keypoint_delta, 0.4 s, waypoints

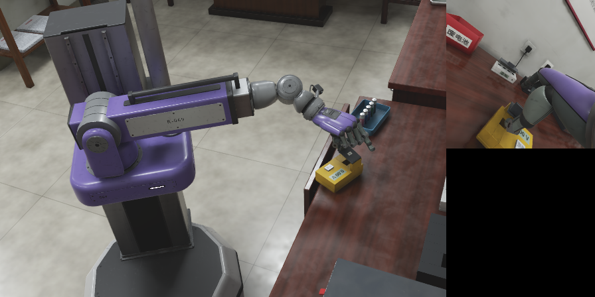R 238 898 980, 35 90 -27, 71 -44 -55, 50, tips 15 1 122, 15 94 121, 6 36 87, -9 32 78, -18 32 70. Camera 990, -8 66 75, 99 12 0

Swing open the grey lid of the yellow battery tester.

R507474489498501503504497498t500499500i500500500m499500499r500500499l501500500
